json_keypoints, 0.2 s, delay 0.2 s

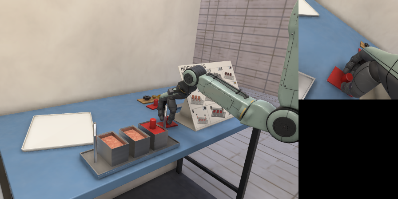R 507 47 35, 1 -1 -100, 99 -12 2, 25, tips 19 34 148, 31 78 150, 8 78 150, -13 49 79. Base. Camera -175 680 448, 75 -58 -33, -59 -80 6
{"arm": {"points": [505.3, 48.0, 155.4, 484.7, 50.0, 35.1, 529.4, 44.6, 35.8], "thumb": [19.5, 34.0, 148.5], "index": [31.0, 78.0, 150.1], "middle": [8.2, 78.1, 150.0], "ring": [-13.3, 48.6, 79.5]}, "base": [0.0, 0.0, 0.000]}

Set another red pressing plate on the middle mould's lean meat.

{"arm": {"points": [505.3, 48.0, 155.5, 496.7, 48.6, 35.3, 517.6, 46.1, 35.6], "thumb": [21.5, 52.6, 143.7], "index": [29.1, 66.0, 147.2], "middle": [7.3, 66.8, 146.3], "ring": [-13.3, 48.6, 76.5]}, "base": [-0.2, 0.0, 0.000]}
